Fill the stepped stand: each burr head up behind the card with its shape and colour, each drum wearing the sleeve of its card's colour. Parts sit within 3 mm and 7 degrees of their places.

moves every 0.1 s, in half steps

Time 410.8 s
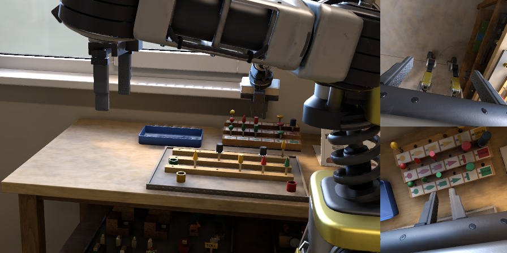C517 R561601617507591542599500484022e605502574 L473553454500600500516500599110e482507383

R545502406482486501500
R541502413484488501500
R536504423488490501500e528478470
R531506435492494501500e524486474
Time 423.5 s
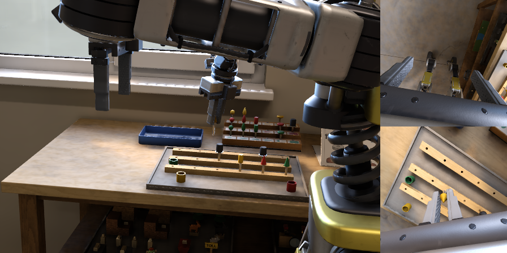C517 R524596581487598515580501561013e594508580 L473553454500600500516500599110e482507383

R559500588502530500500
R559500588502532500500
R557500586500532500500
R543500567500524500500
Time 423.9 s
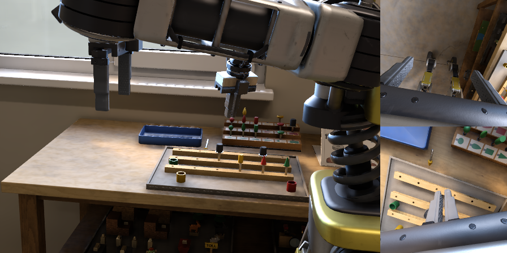C517 R537596600491598518592501540006e600502577 L473553454500600500516500599110e482507383

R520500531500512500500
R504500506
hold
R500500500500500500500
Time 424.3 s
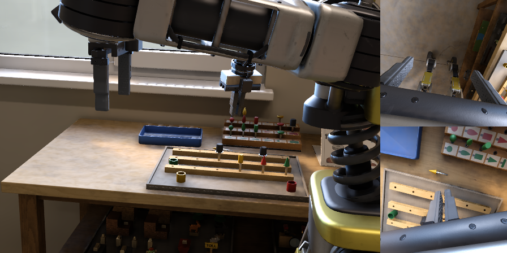C517 R540596604492598518594501535006e601501576 L473553454500600500516500599110e482507383

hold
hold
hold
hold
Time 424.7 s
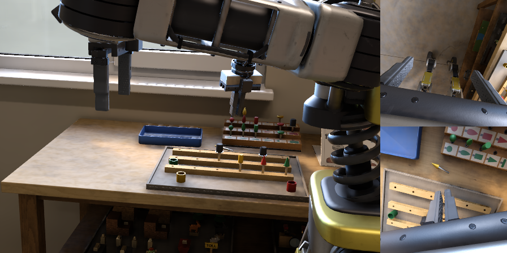C517 R540596604492598518594501535006e601501576 L473553454500600500516500599110e482507383

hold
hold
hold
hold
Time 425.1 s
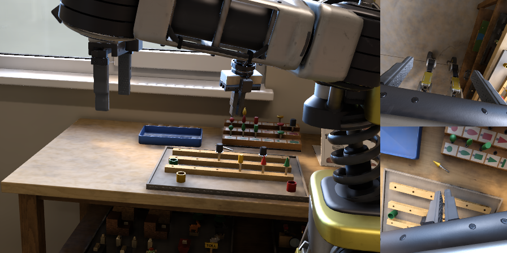C517 R540596604492598518594501535006e601501576 L473553454500600500516500599110e482507383

R500500500500500500520
R496500506500498500500
R491500517500494500500
R484500529500488500500
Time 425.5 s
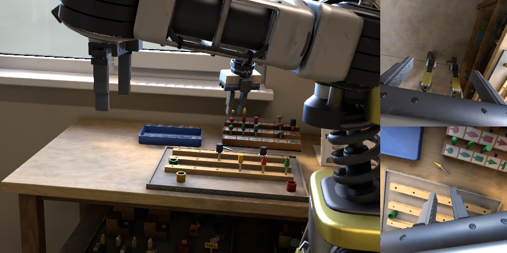C517 R539596606492598518593501537026e600502577 L473553454500600500516500599110e482507383

R479502538500484500500
R479506540500480500500
R481514538500476500500
R482528529502472500500
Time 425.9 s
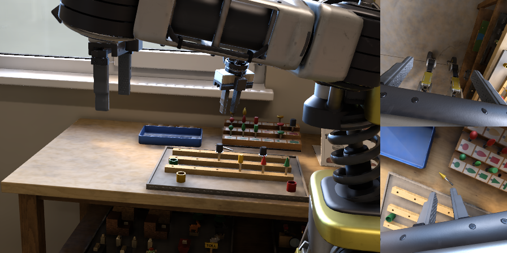C517 R535598614489598516586501551026e596506579 L473553454500600500516500599110e482507383

R488542523502470500500
R493550515500472500500
R495552508500474500500
R496554504502476500500
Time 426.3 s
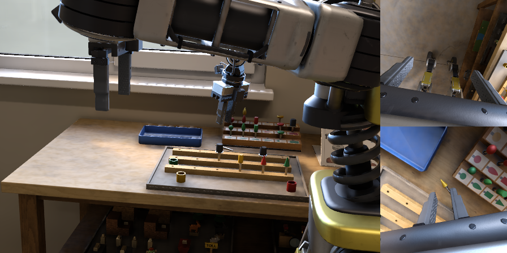C517 R532608618486598514574501568026e591511582 L473553454500600500516500599110e482507383

R498552504502480500500
R498544502500488500500
R500536500
R500524500
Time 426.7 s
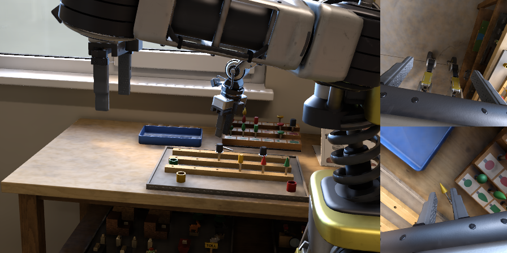C517 R532618618485598513566501575026e586516583 L473553454500600500516500599110e482507383

R500514500
R500506500
hold
hold
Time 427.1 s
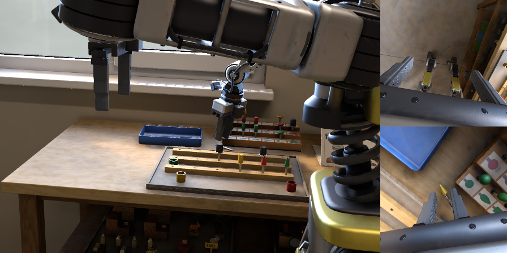C517 R532620618485598513567501575026e585517584 L473553454500600500516500599110e482507383

R500510498500498500500
R500518498502496500500
R500524500
R502526502500500498500
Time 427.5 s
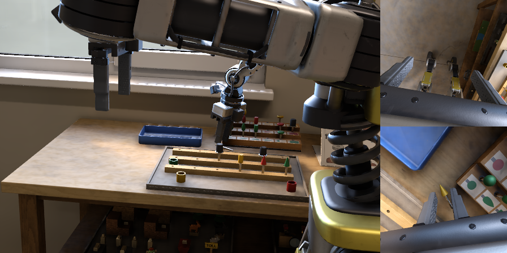C517 R532623618485598513565500576026e584519584 L473553454500600500516500599110e482507383

R500524500
R500518498
R500512500
R500506500
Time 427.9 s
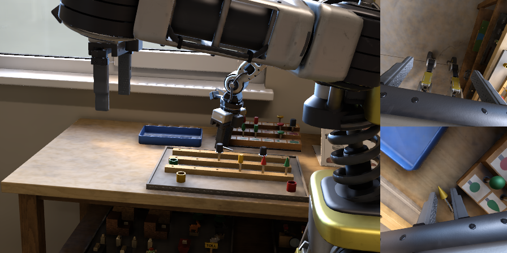C517 R532628618485598513565500576026e582521584 L473553454500600500516500599110e482507383

R500502500
R500500500500500500482
hold
hold
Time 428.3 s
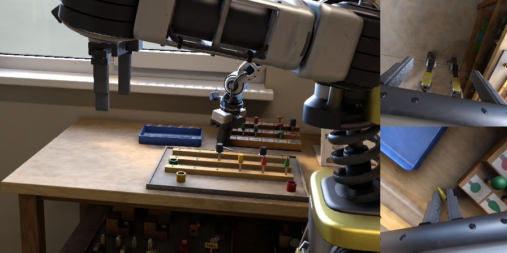C517 R532628618485598513565500576013e582521584 L473553454500600500516500599110e482507383

hold
hold
R500500500500500500495
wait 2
R500492502
R500478500
R500458498500502500500
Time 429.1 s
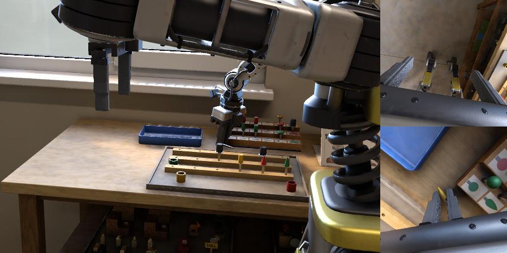C517 R532625618486598513565500576013e583520584 L473553454500600500516500599110e482507383

R499442492500504500500
R494428476500510502500
R490424455498514500500
R487434431498518500500e535470487
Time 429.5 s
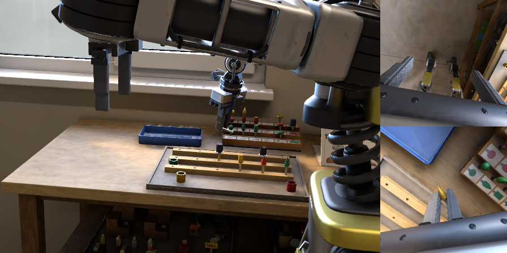C517 R531609611486598514572500570013e590512582 L473553454500600500516500599110e482507383

R481452413498520500500
R478470401498524500500
R480482397498526500500
R478492395498526502500
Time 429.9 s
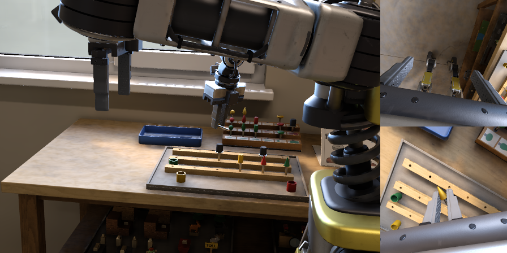C517 R526603589488598516583501556013e593509581 L473553454500600500516500599110e482507383

R478498395498526502500
R478502395498526500500
R478506395498526500500
R478514397498526500500
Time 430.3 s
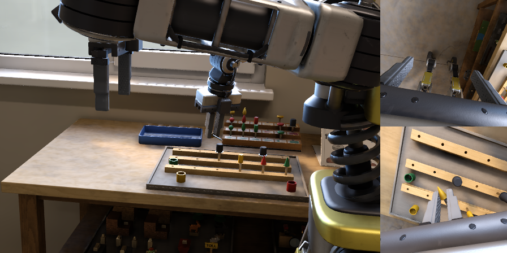C517 R522603569491598517591502542013e586515583 L473553454500600500516500599110e482507383

R478524401498524502500
R481536411498520502500
R486546425498518500500
R490552445498514500500
